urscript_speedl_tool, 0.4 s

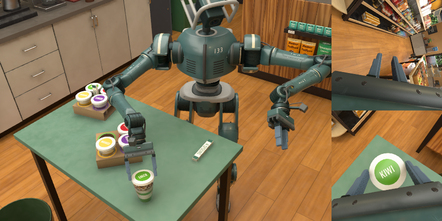R -145 928 880, 11 77 -62, -98 0 -18, 87. L 366 809 887, -16 42 -90, -70 -69 -19, 24. Base. Camera 1048, -4 58 81, 100 6 0

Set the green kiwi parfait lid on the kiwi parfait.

speedl(in_tool([0.003, 0.000, 0.033, 0.00, -0.17, 0.00]), a=5) # right
rq_move(61) # right
speedl(in_tool([0.000, 0.000, 0.000, 0.00, 0.00, 0.00]), a=5) # left
rq_move(199) # left
set_base([0.000, 0.000, 0.000])
